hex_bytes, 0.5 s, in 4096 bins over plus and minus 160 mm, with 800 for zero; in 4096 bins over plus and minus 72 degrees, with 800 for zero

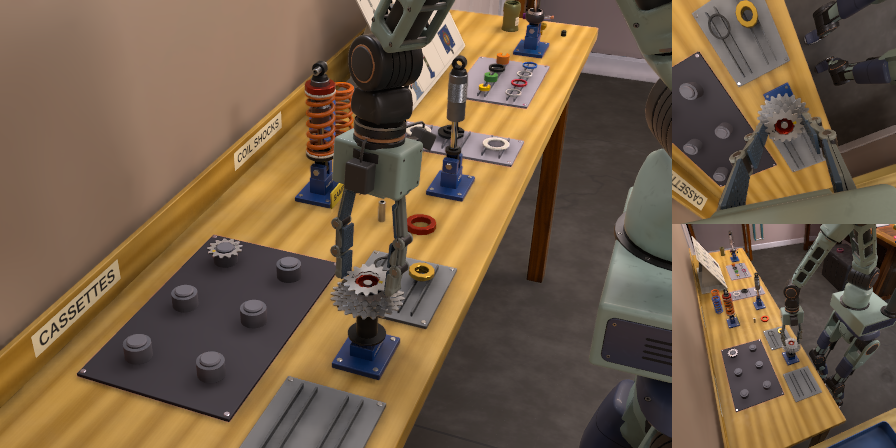R 40 670 972, -6 99 -10, 84 0 -54, 62. Base. Camera 806, 0 53 85, 100 0 0

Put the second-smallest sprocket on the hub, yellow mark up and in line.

80380081F8057E9800977800800800
